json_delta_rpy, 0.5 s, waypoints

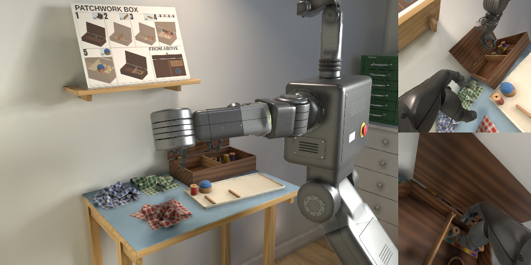R 567 -165 110, 11 -2 -99, 96 -25 11, 31, tips 16 23 124, 23 70 125, 7 70 126, -10 40 66, -22 39 59. L 462 177 172, 26 -22 -94, -73 60 -34, 73, tips 15 -2 125, 24 -90 126, 6 -91 125, -10 -40 66, -21 -39 60. Base. Camera -393 1082 604, 62 -74 -26, -77 -64 -2

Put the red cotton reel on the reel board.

{"right": {"position": {"x": -3.7, "y": 5.3, "z": 7.2}, "rotation": {"roll": 0.1, "pitch": -0.5, "yaw": 0.0}, "grip": 0.34, "thumb": {"thumb_x": -0.6, "thumb_y": -2.4, "thumb_z": 0.0}, "index": {"index_x": 0.0, "index_y": 3.0, "index_z": 0.0}, "middle": {"middle_x": -0.5, "middle_y": 2.5, "middle_z": -0.5}, "ring": {"ring_x": 0.1, "ring_y": -0.1, "ring_z": 0.2}, "little": {"little_x": 0.2, "little_y": -0.2, "little_z": -0.5}}, "left": {"position": {"x": 0.4, "y": 1.3, "z": 0.1}, "grip": 0.77, "thumb": {"thumb_x": 0.1, "thumb_y": -0.1, "thumb_z": -0.1}, "index": {"index_x": 0.0, "index_y": -0.2, "index_z": 0.0}, "middle": {"middle_x": -0.1, "middle_y": -0.4, "middle_z": -0.1}, "ring": {"ring_x": 0.0, "ring_y": 0.1, "ring_z": -0.1}, "little": {"little_x": 0.3, "little_y": 0.0, "little_z": 0.0}}, "base": {"forward": 0.7, "left": 0.5, "turn_left": 0.0}}
